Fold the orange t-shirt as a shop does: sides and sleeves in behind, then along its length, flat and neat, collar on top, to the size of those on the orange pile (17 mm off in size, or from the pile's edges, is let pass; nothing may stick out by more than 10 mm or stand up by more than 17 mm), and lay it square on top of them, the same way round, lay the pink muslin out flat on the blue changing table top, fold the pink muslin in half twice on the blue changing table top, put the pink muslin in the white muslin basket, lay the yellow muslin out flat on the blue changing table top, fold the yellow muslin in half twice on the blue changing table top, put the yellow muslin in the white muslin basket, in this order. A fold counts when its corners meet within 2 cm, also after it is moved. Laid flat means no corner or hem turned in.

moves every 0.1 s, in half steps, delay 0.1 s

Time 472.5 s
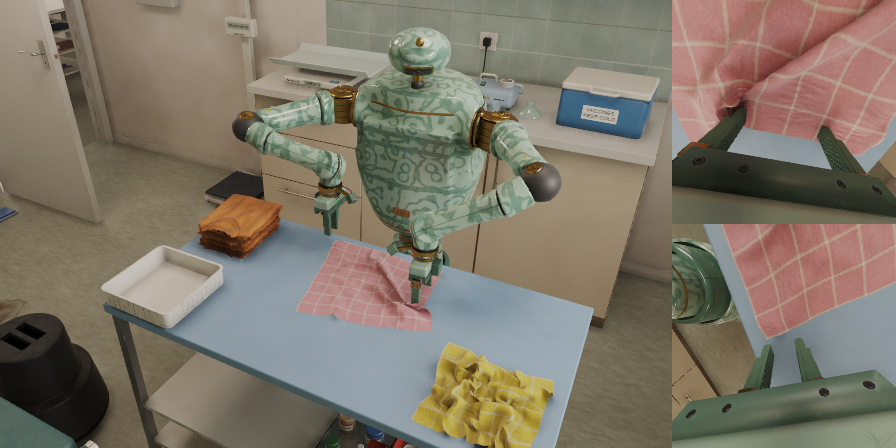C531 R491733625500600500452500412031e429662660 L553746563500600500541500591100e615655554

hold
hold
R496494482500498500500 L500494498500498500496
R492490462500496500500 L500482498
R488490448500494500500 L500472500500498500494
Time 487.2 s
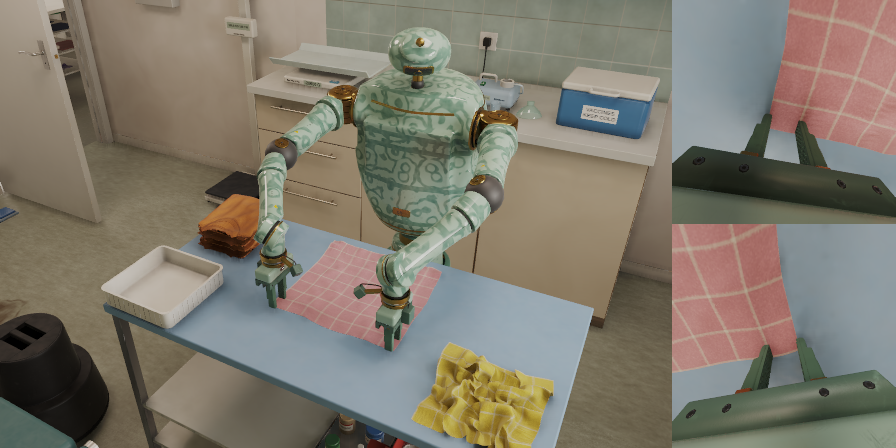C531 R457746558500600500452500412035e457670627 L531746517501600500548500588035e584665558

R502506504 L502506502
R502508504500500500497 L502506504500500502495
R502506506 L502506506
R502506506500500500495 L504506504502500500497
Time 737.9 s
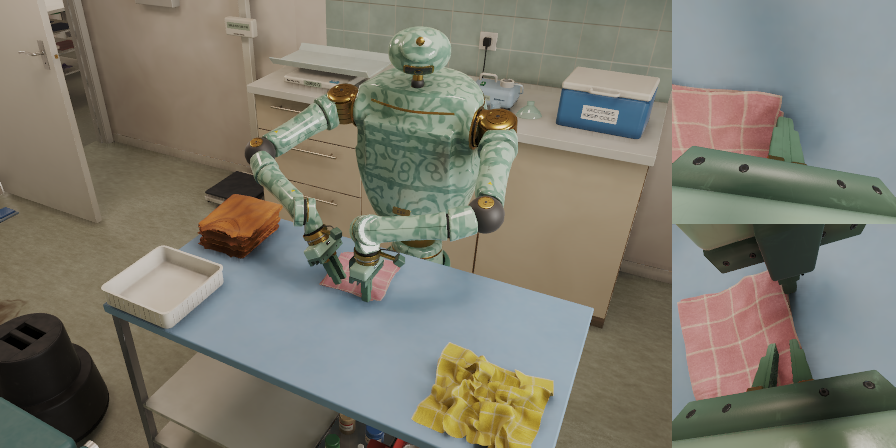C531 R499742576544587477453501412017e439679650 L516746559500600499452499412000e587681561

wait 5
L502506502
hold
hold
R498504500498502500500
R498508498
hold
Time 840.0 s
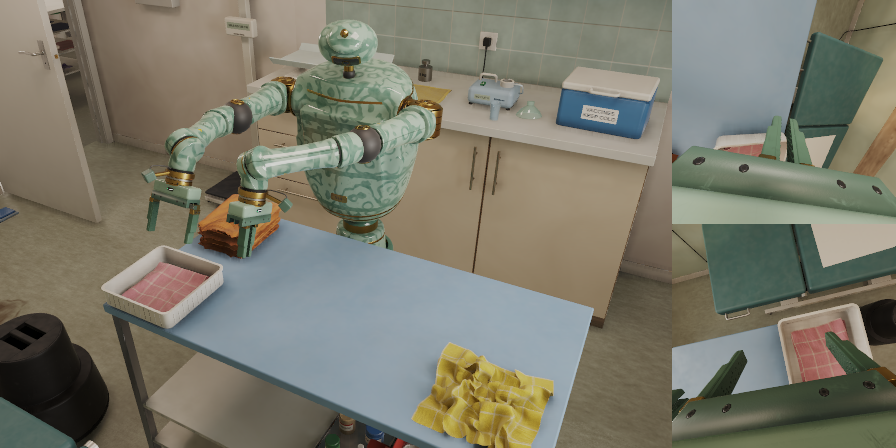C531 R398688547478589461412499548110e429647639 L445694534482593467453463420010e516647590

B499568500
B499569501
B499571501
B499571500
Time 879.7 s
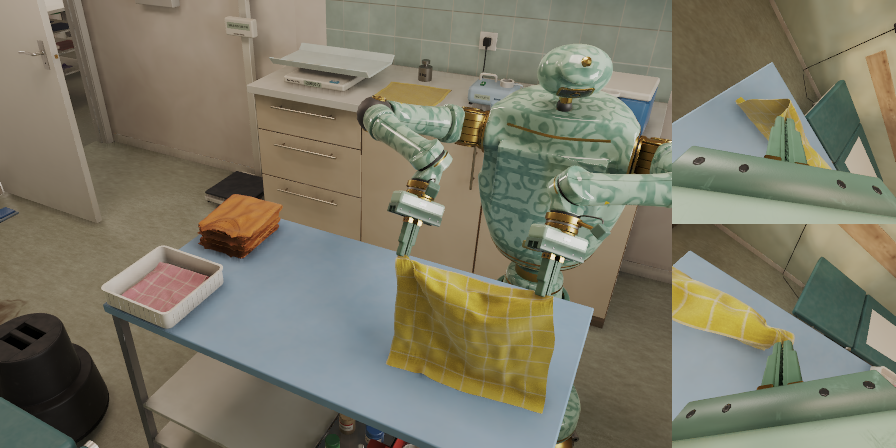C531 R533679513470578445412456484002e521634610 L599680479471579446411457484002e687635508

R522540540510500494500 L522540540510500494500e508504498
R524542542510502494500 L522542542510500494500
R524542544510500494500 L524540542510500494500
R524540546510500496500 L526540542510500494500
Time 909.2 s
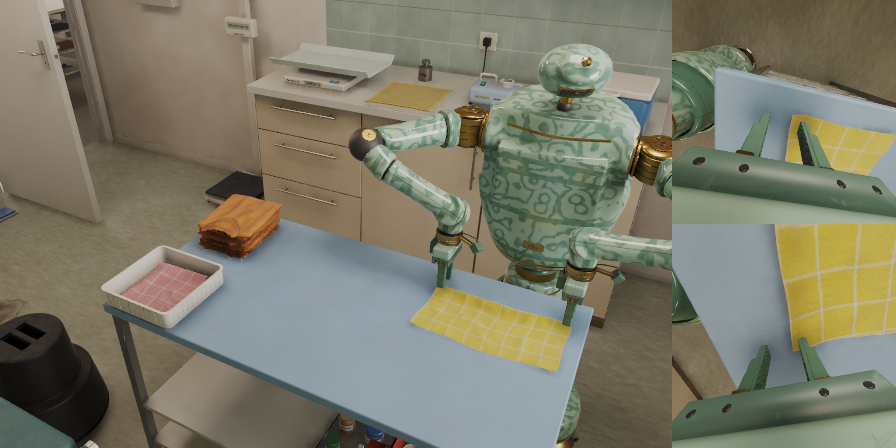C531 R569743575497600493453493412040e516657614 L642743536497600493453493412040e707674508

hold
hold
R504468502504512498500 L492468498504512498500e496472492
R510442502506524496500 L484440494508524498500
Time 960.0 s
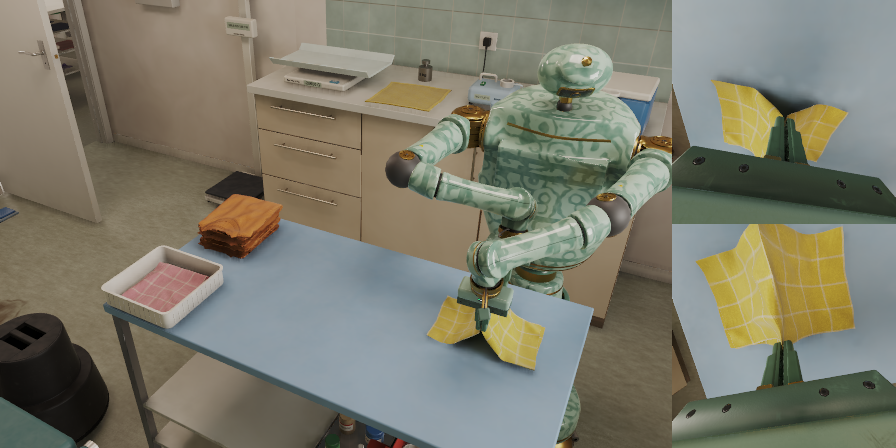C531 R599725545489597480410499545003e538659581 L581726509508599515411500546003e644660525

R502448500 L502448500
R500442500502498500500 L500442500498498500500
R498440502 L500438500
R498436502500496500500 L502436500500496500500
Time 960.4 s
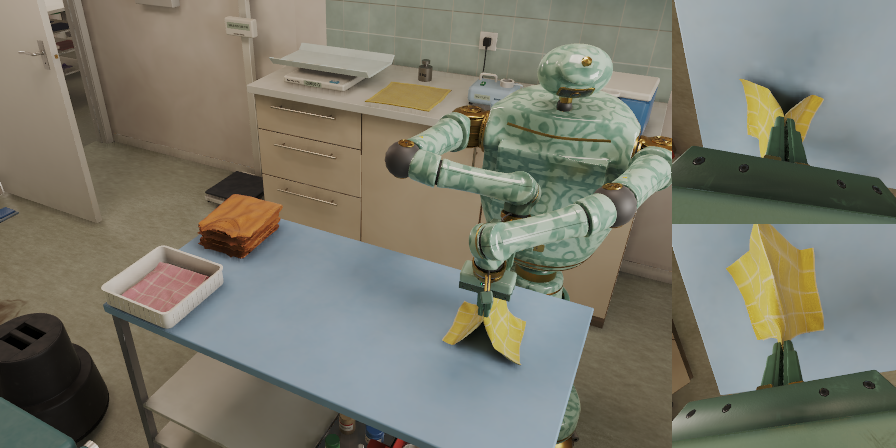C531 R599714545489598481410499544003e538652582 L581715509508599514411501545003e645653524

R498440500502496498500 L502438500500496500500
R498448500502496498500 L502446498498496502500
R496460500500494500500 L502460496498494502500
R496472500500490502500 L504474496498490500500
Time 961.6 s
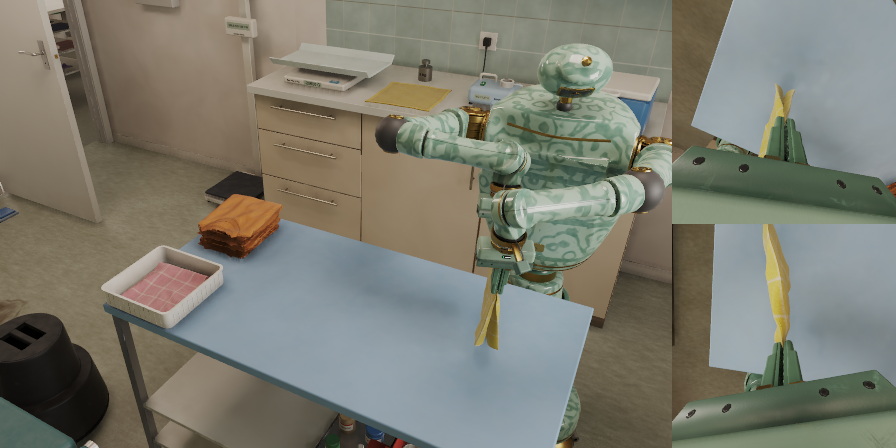C531 R591695542494597478401496510003e531640591 L584696503499600510401498511003e654642519

R466496486498472504500 L516494480496472502500
R466496484498472504500 L516496480496472502500
R468496482498472504500 L514498484496472504500
R470496482498472502500 L514498486496472504500
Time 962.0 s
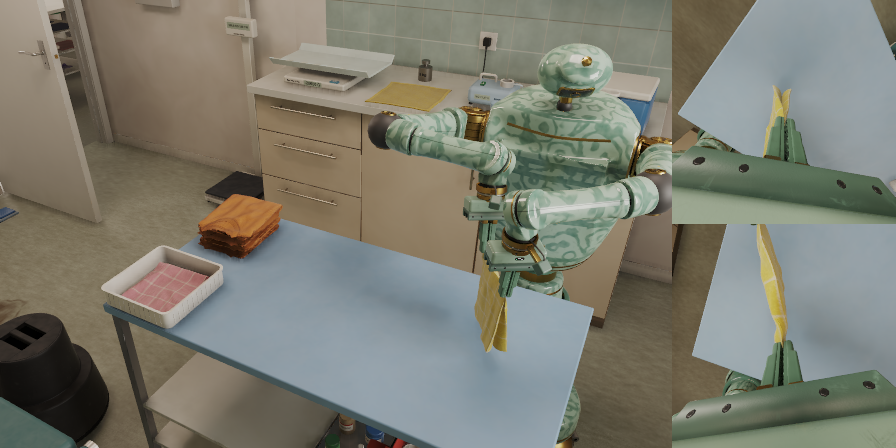C531 R584694539497597476401494488003e527639596 L588695499496600507401496489003e659641516

R476496480500472502500 L512498488498472502500
R478498480500474504500 L510498492498472502500
R480500480498474506500 L508498494498474504500
R480500480498474506500 L508500494498474504500
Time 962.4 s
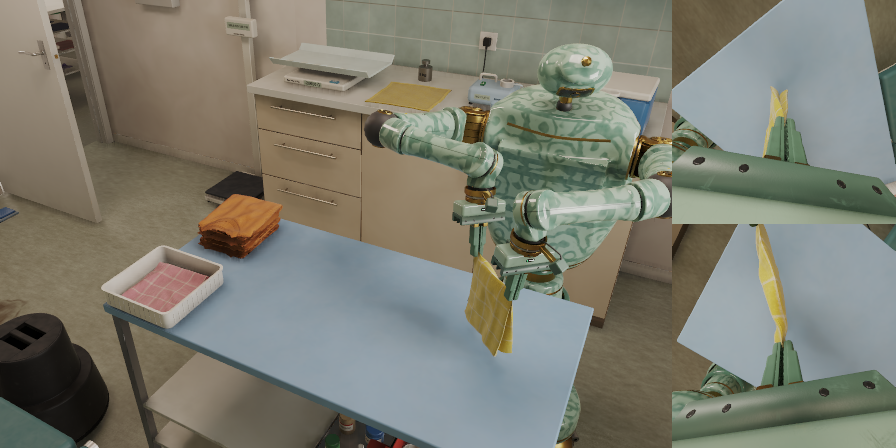C531 R578694535500597475406492468003e526639599 L590695496492600503405493469003e664642513

R480498478500474506500 L508500494498474504500
R480500480500474504500 L508500496500476504500
R480502480498476504500 L508500496500476504500
R480502480498476504500 L508500498500476504500e518510492
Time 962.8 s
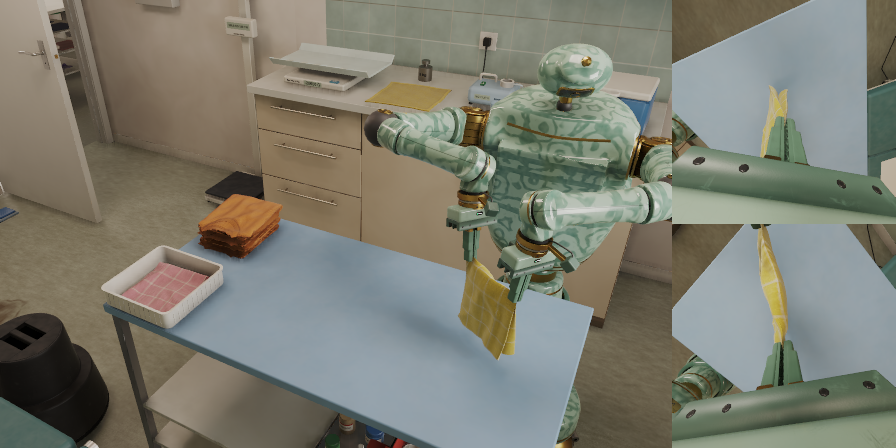C531 R573694529502597475415488448003e525640599 L592695495488599500414490450003e669643511

R482500480500478506500 L508500498498476504500e516512492
R482500478500478506500 L508502498498476504500
R484500478500478504500 L506502498500478504500
R484502482500478504500 L506502498500478502500
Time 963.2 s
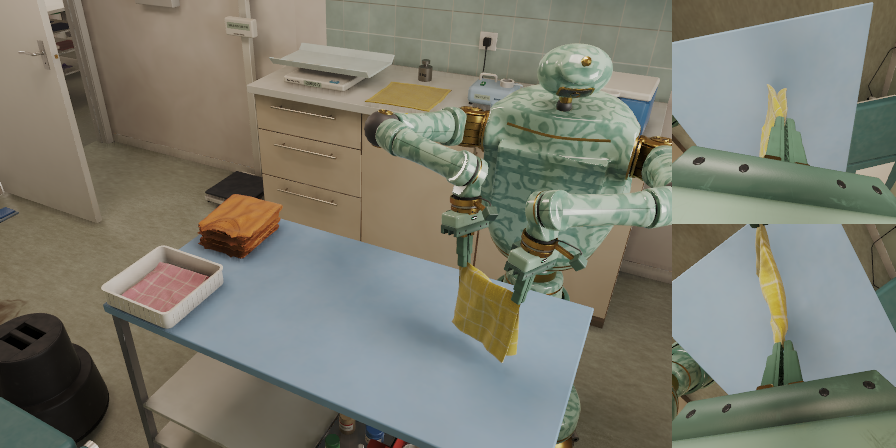C531 R570694525502597475424485437003e526639598 L593695494486599497423487437003e672645510

R482502482498480504500 L506502500498480502500
R484502482498480504500 L506502500498480502500
R486502482500480504500 L506502500500480504500
R486502480500482504500 L506504500500482504500
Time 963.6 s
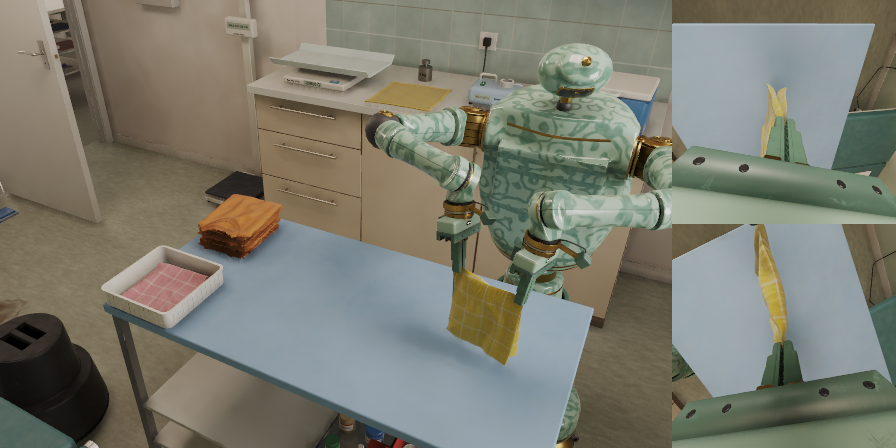C531 R566695521503597475435483426003e526640597 L594696494485599494434485426003e674645509

R486502482500484504500 L504504502500484502500
R486502484500484504500 L504502502498484502500
R488502484498484504500 L504502504498484502500
R490504484498486504500 L504502502500486502500
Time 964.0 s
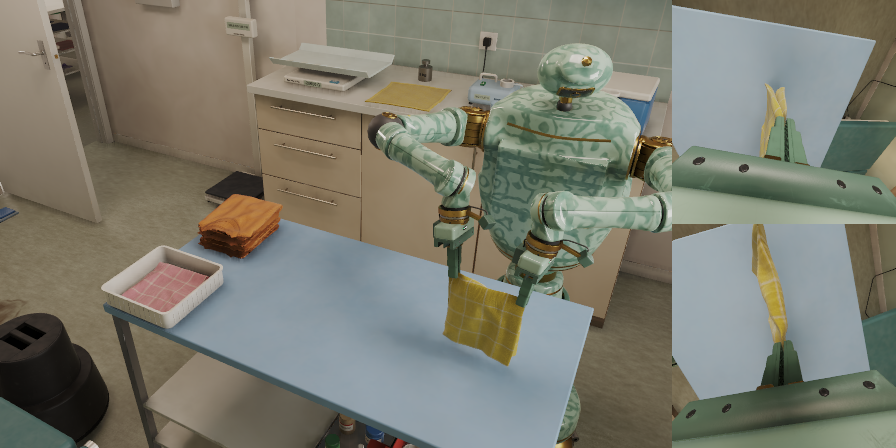C531 R563696517504597476446482418003e528640595 L595697494483598491444483419003e676647508

R490504486500488502500 L504502502500486502500
R492502488500488502500 L502502502500488502500
R496500494
hold
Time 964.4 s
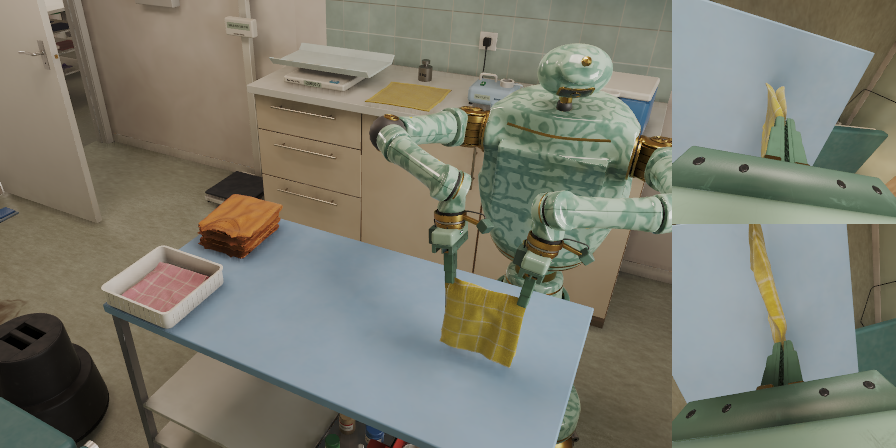C531 R561697514505597476454481413003e529641593 L596697494483598489453482414003e677647508

hold
hold
hold
hold
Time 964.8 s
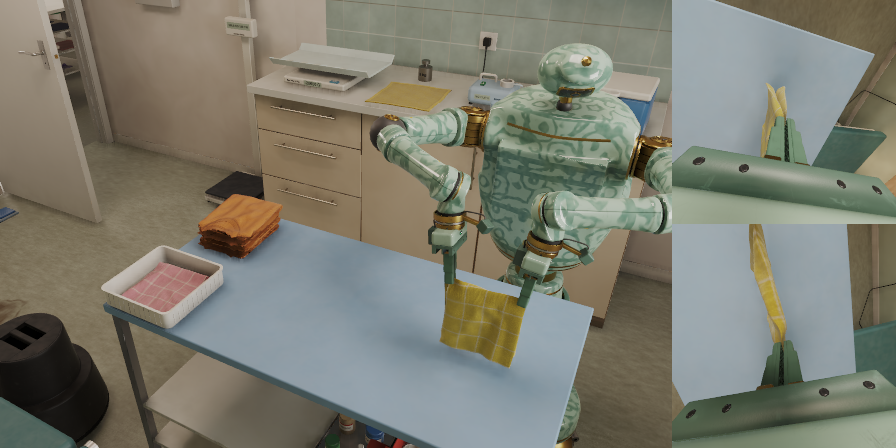C531 R560697513504597476455480413003e529641593 L596697494483598489453482413003e677647508

hold
hold
hold
hold
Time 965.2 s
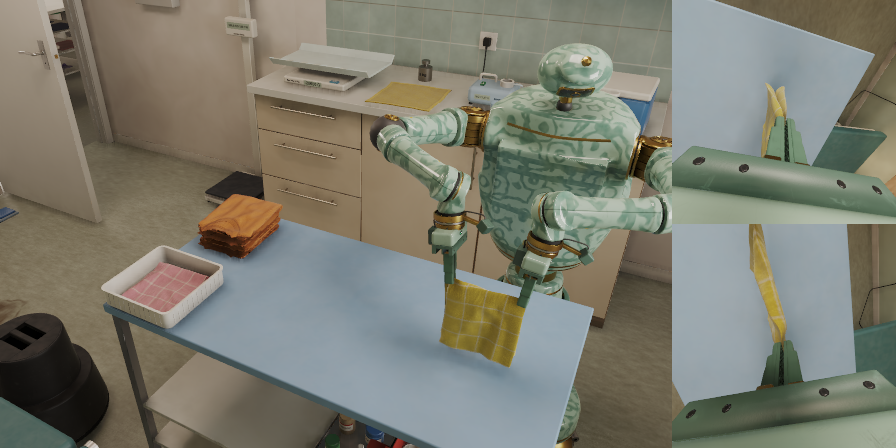C531 R560697513504597476455481413003e529641593 L596697494483598489453482413003e677647508

R502506504 L504506504498498502500
R502514506 L506514508
R504520508500498500500 L506520510
R504520510 L506520510
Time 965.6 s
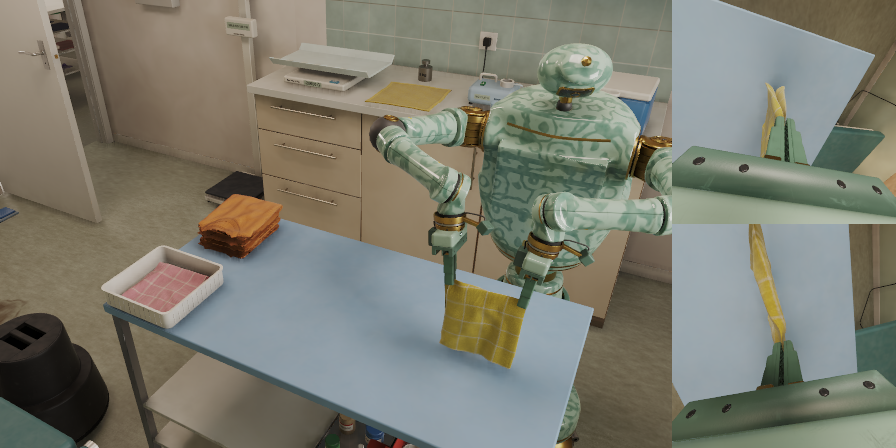C531 R561698514504597476455481413003e529642594 L596699495482598488454481413003e678649508

R506522512 L506520512
R508522514 L508522514
R508524516502500500500 L510524516
R508524516502500498500 L510524518
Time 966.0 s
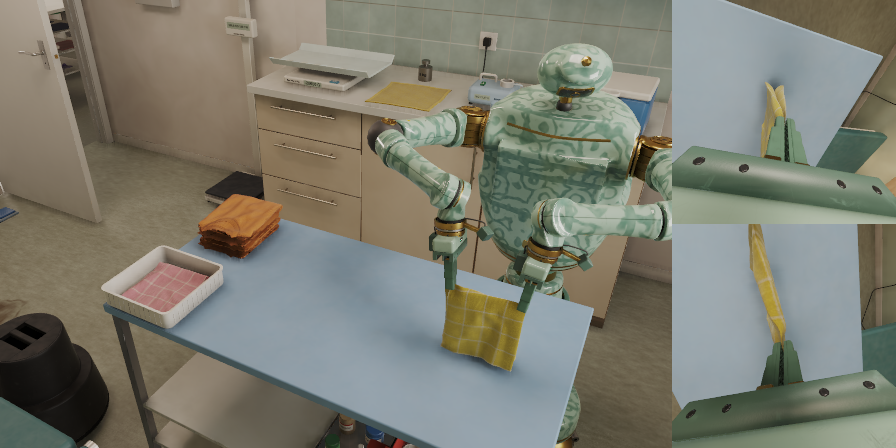C531 R562703516505597476456480413003e527644595 L597704497482598488454481413003e679651507

R510526518 L510524520502498500500
R510526522502500500500 L512526522
R512526524 L512526522502500498500
R514526524502500498500 L514528522
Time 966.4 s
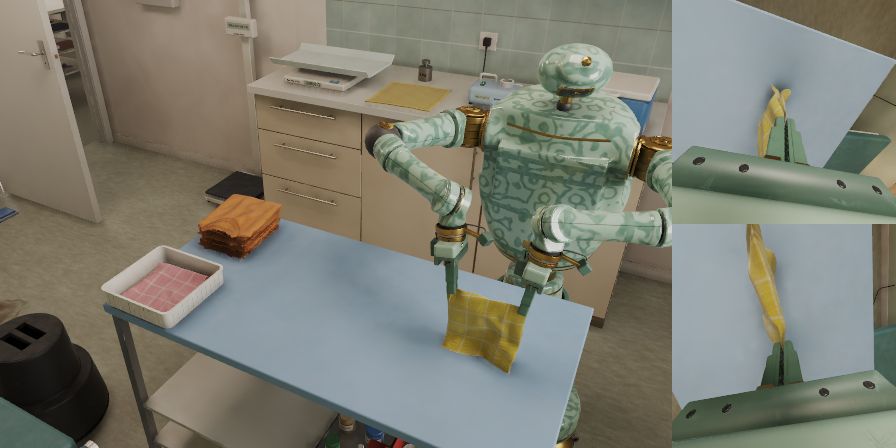C531 R564709520505597477455482412003e526647596 L599709501482598489455482413003e682655506

R514528526502500498500 L514528526502500498500
R514528528 L514528526
R514528528502500500500 L514530526502500500500
R516530528504500498500 L516532528504500498500
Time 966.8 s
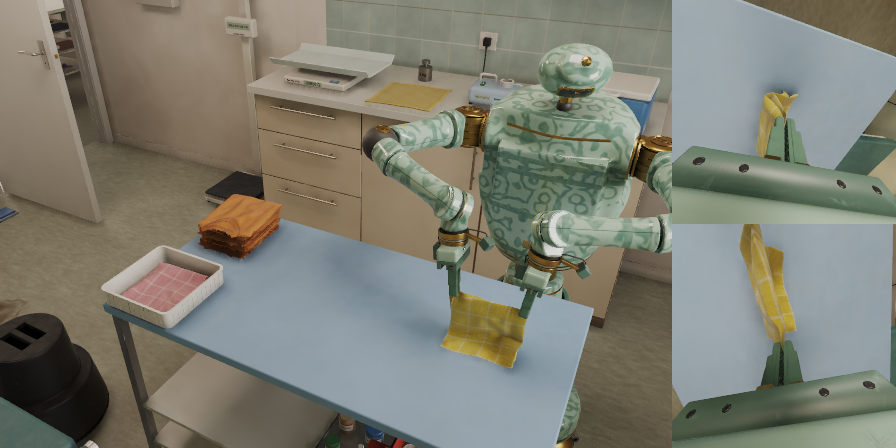C531 R567715525506597478455483412003e524650598 L602715506483598490454483413003e683658506

R516530528 L516530528
R514530528504498498500 L516530528502500498500
R514530528 L514528528502500498500
R516530530 L516530528504500498500
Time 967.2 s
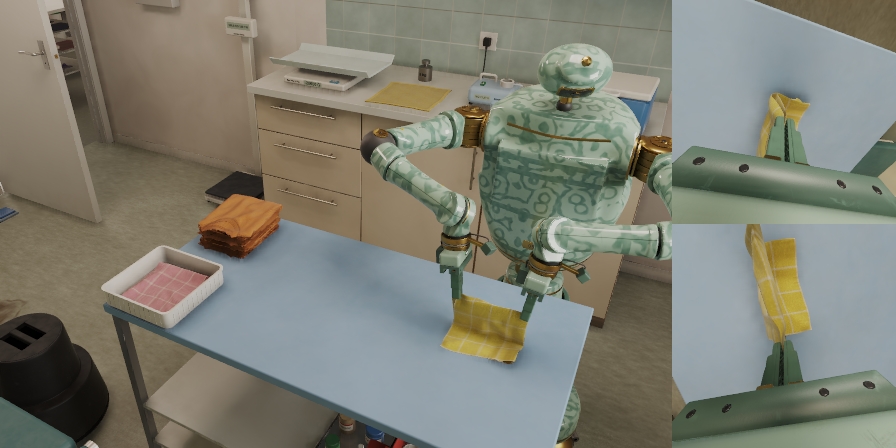C531 R570721531507598481455486412003e523653599 L605722512484598492454485412003e685662506

R516530530502500500500 L516530526
R514528528504500498500 L516528526502500500500
R514528526504500498500 L514528528502500498500
R514528528 L514528528504500498500
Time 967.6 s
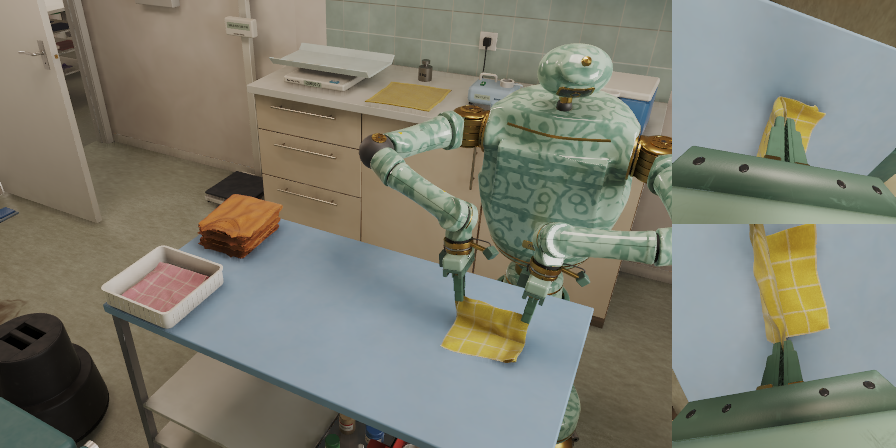C531 R573728537508598482455488411003e522656600 L608729517485599494454487412003e687666506

R514528528504500498500 L514528528
R514526528 L514526526502498498500
R514524526 L514524524502498498500
R514524526502500500500 L514524526504500498500
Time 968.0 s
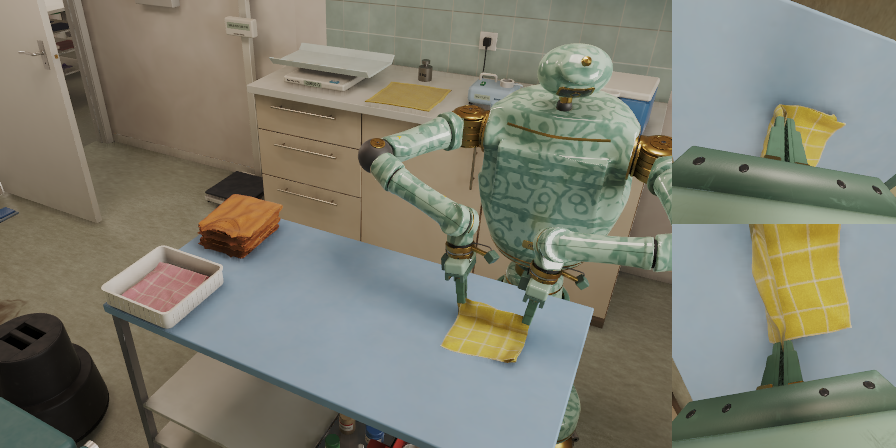C531 R576734542510598485455490411003e522660601 L611735523486599496454490412003e688670507

R514522524504500498500 L514522524
R512520522504500498500 L514520522502500498500
R512516522 L512518522502500498500
R510514522502500500500 L512516522502500498500
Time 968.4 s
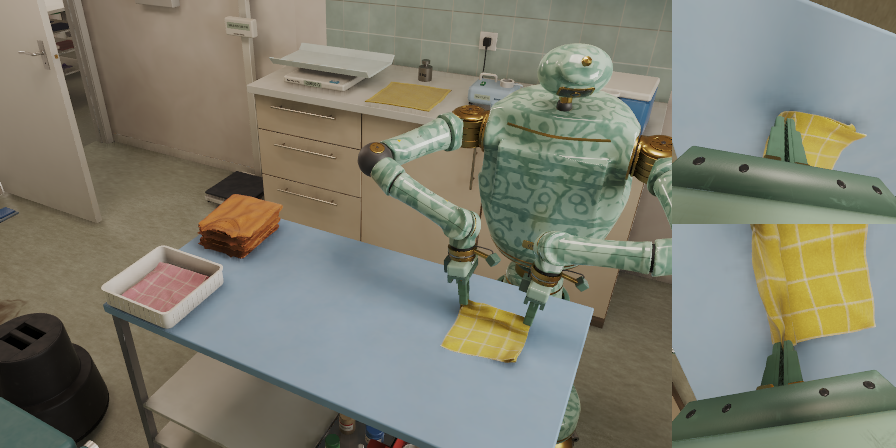C531 R579739547510599487455493411003e522663602 L614740528487599498454492412003e689674507

R510514522 L510514520
R510512520502500498500 L510512518502500500500
R510510518502500498500 L510510518
R508508516 L510508516502500498500
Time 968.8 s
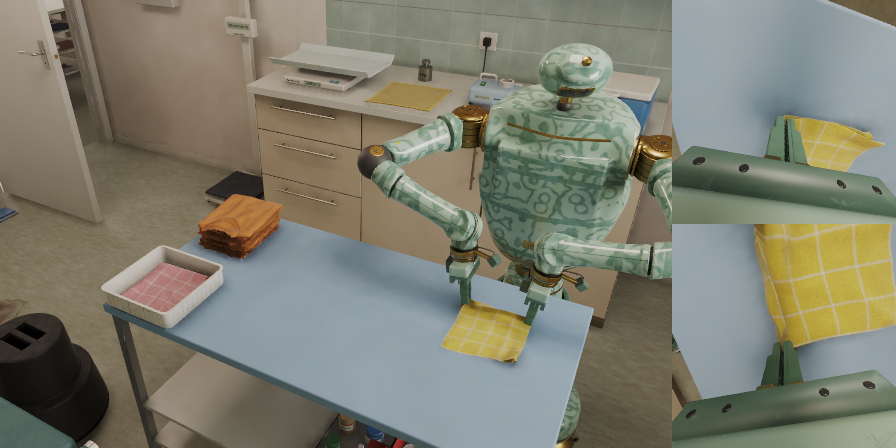C531 R581742552511599488454494411003e521665603 L616743533487599499454493412003e690677508

R506504510
L504506504
L502504502
hold
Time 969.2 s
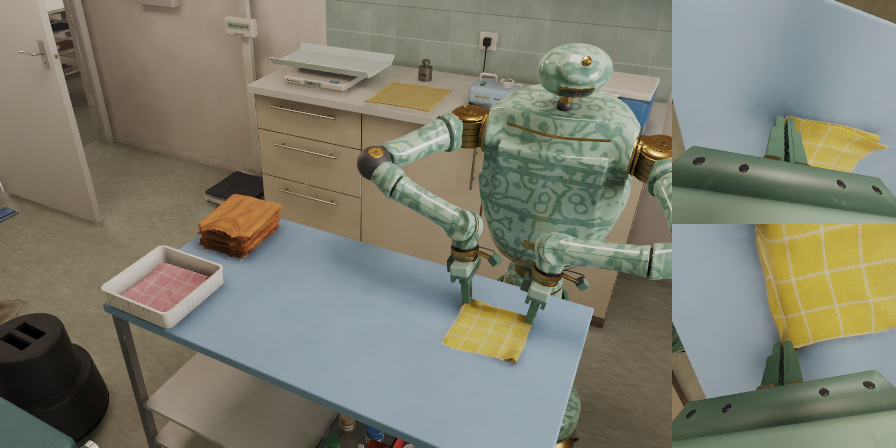C531 R582743554511599488454494411003e521666603 L617744534488599500454494412003e690677508

R500500502502500500511 L502502502500500500511
R504502506 L504504506
R506502510500500500520 L508504510502500500520
R508500514 L508498514
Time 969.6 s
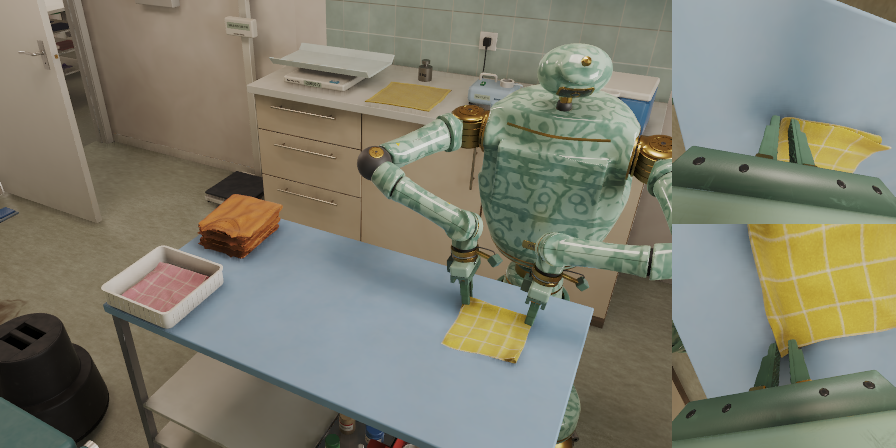C531 R582743554512599489454495411014e521666603 L617744535488599500454494412014e690677508

R508498516500500500510 L508498516500500500510
R508498514 L506498514e496494498
R506498512 L506498512
R506494510 L506492510
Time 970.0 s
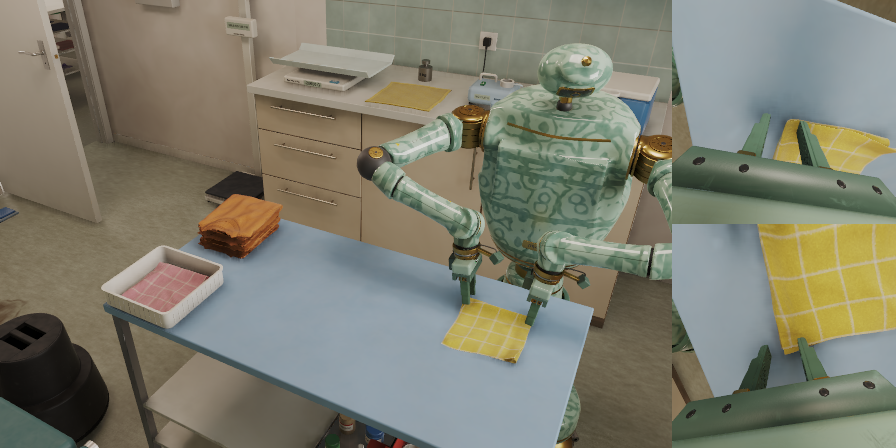C531 R584743557511599489454495411038e521666604 L619744538488599500454494412038e691677508

R504488508 L506488508500500498500
R504480502506500502500 L502478504504500492500
R502476496514500502500 L498474500506502488500
R498478484514502506500 L492476490504502488500
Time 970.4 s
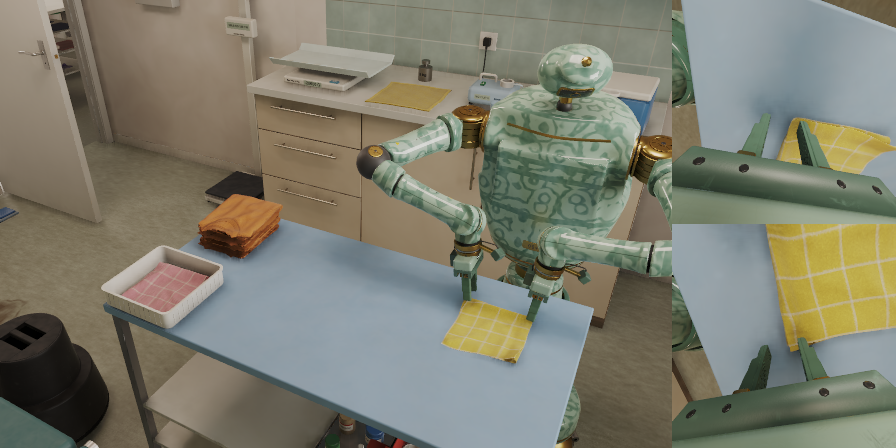C531 R585740558511599491454497411038e522664602 L620741539491600502453497412038e688674508

R494482474510504510500 L488482480500502490500
R494492472506502508500 L486490476498500494500
R494502474502500506500 L488500478496500496500
R496504484 L492502488
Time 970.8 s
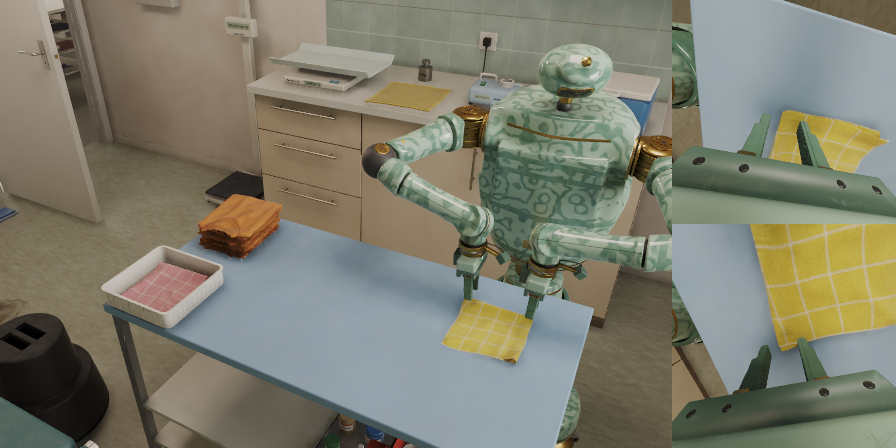C531 R583738553506600498453501412038e525661596 L617738535498600502453501412038e684671507

hold
L500498500
hold
R500500498500502500484 L500500498500500500484
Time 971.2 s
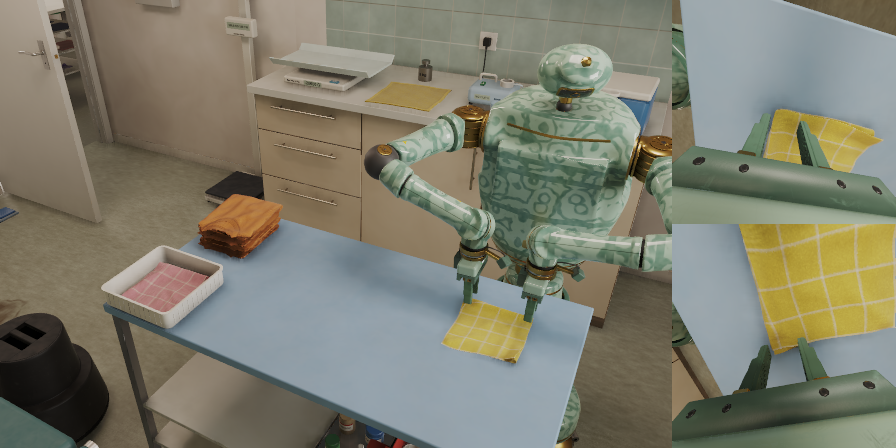C531 R583738552504600498453500412038e526661595 L617738534498600501452500412038e684671507

R494504490 L494504490
R490508482500500500486 L486508482500500500475
R490514480 L486514480
R492518482500500500493 L490518484500500500494
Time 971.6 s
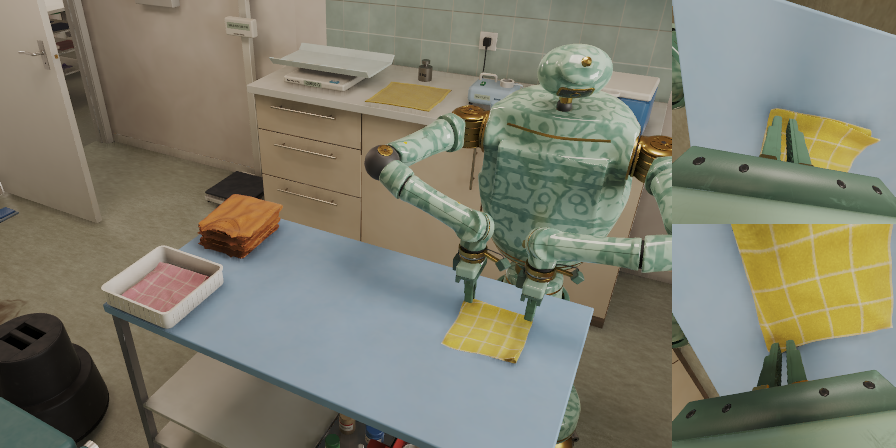C531 R582739550504600498452500412007e526662595 L615739532499600501453500412007e683672508

R494518488 L494518490
R496516494 L496516494
R498514498 L498512498
R500510500 L500510500
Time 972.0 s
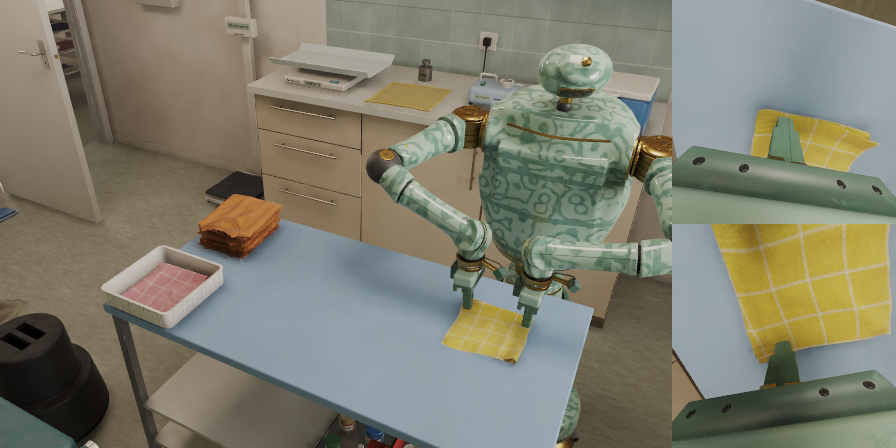C531 R581743547505600498453501412000e527664594 L614743529499600501452500412000e682674508

hold
hold
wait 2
R500500502
R500502502 L502502502
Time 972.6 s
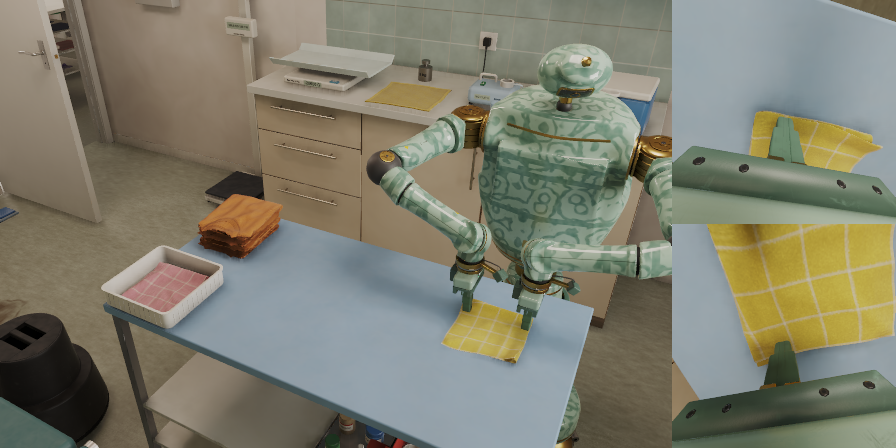C531 R580744547504600498453500412000e527665594 L614745529499600501452500412000e682674508

hold
R502502500 L500502500
R502502500 L500502500
R500502500 L500504502
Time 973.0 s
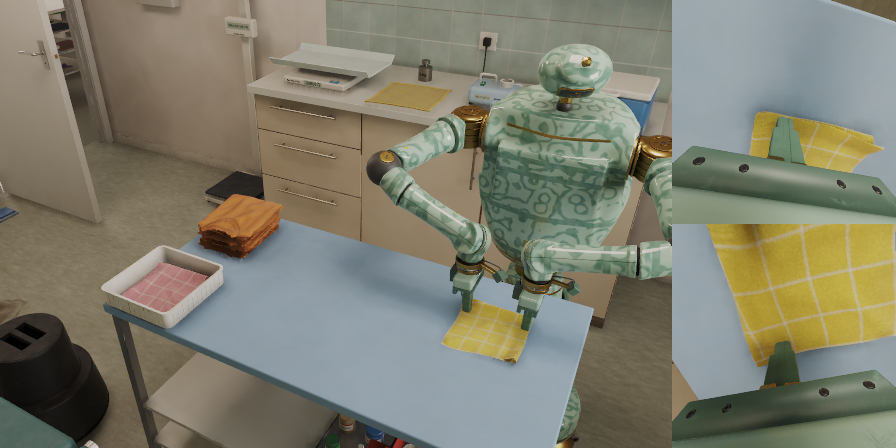C531 R581745547504600498453500412000e527665594 L614745529499600501453500412000e682675508

R500502500
L500502500
R502502502 L500502500
L502504500
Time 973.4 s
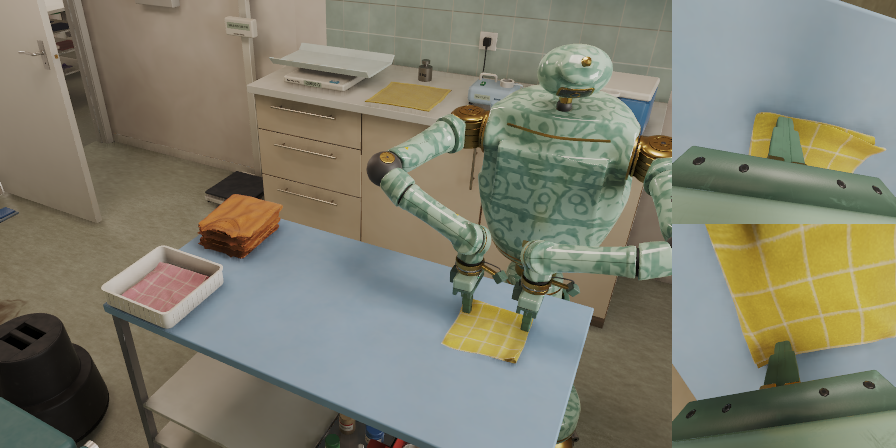C531 R581746547504600498452500412000e527665594 L614746529499600501452500412000e682675509

R500502500
hold
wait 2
R502500502 L502502502
R502502504 L502502504
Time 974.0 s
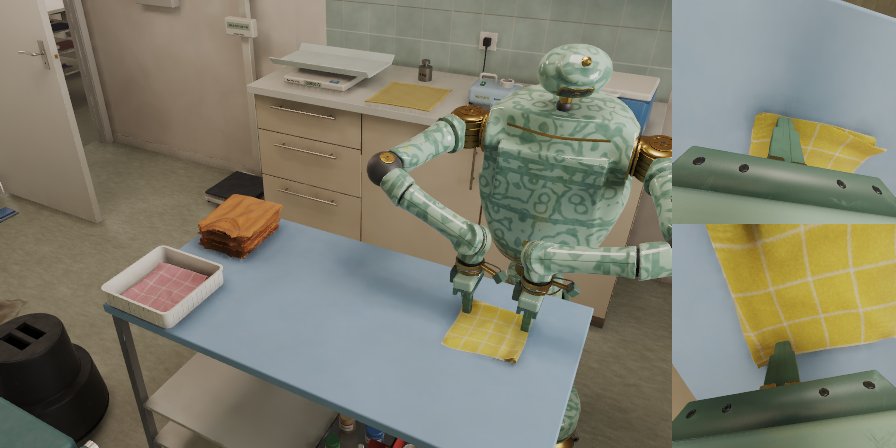C531 R581746547504600498453500412000e527666594 L614746529498600501452500412000e682675509

R502502506 L504502506
R504500508 L506502510
R506502510 L506502510
R506502510 L506502510
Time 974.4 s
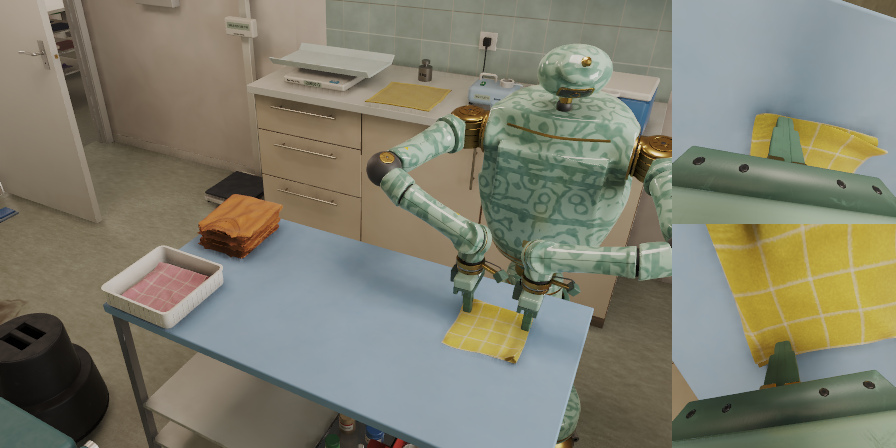C531 R581746548504600498452500412000e527666594 L614746530498600501452500412000e682675509

R504500510 L506502510
R504502508 L506502510
R502502506 L506502508
L504504506
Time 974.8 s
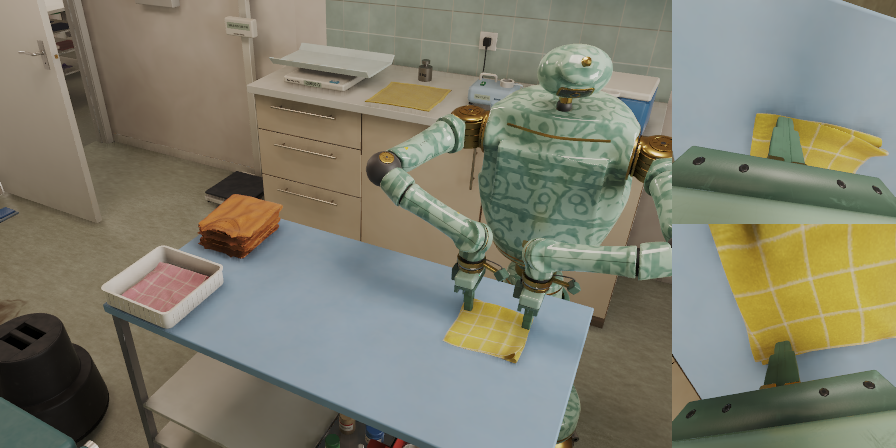C531 R582746549504600498453500412000e527666594 L615746532498600501453500412000e683676509

hold
R502502502 L502502504
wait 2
R502492502 L502488502
R502482504500500498510 L502474498
R502474504498500498508 L498468490
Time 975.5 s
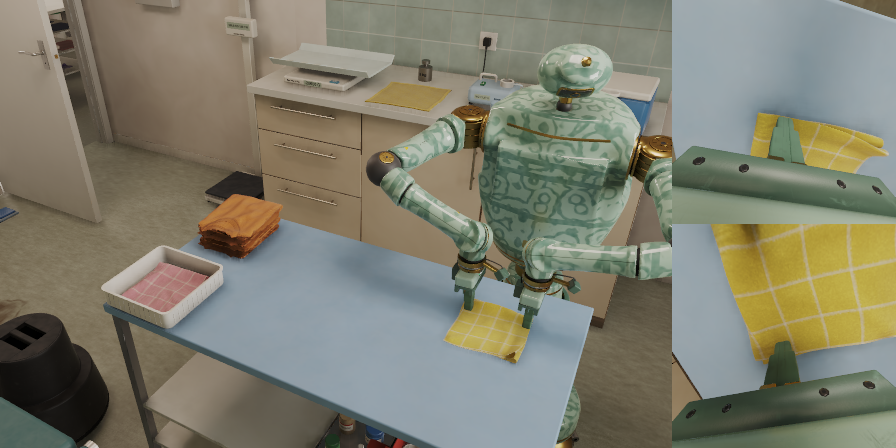C531 R582745550504600498452500412000e527665594 L615745532499600501453500412000e683675508

R502470506498500500511 L496472484
R506472514 L492476474500500498500
R510476524502500500511 L488480468
R512486530 L484486466
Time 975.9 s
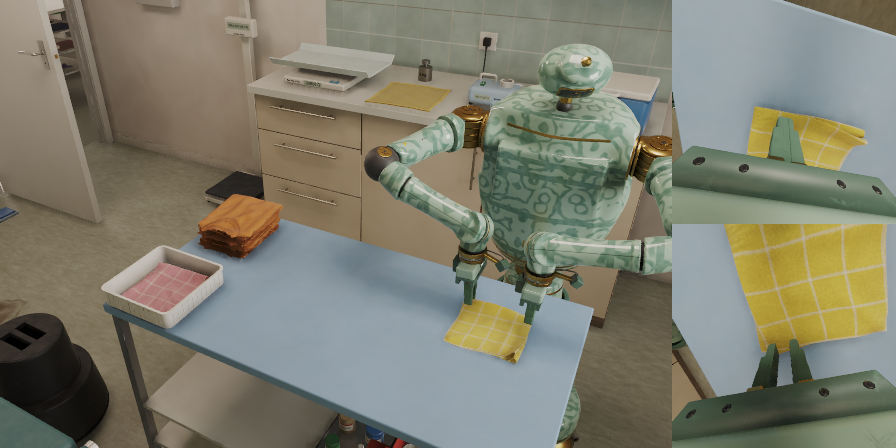C531 R583739551505600497452500412017e526662596 L614739528499600501452501412000e683671508

R512494530500500502508 L482490466
R512502526 L480494468498500498500
R510504520502500502500 L478496470
R506504512 L478498472
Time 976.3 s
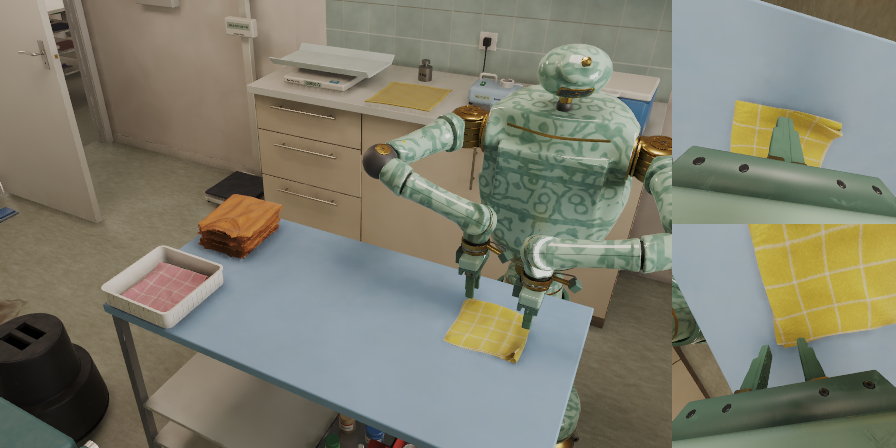C531 R585738557504600497452499412036e525661597 L611737521500600501452501412000e680669508

L478500472
L476500472
L474498472
L476498474
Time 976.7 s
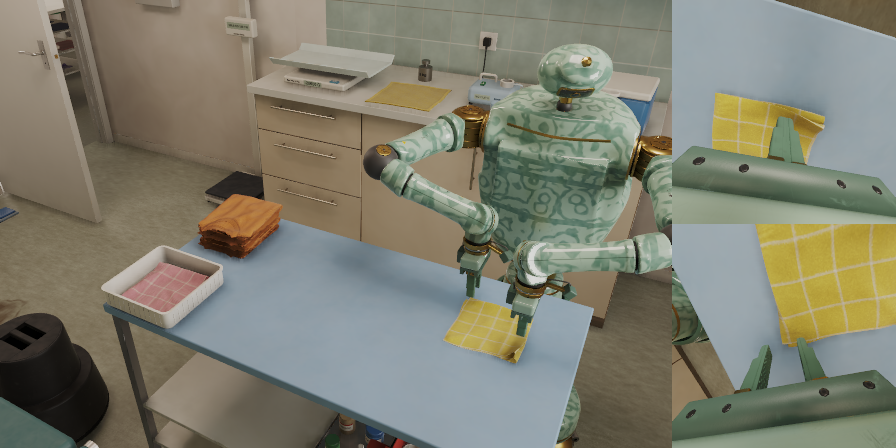C531 R586738559503600498452500412036e525662596 L606737515501600501452501412000e676669509

L476500476500500502500
L472504480
L468510486
L472518490
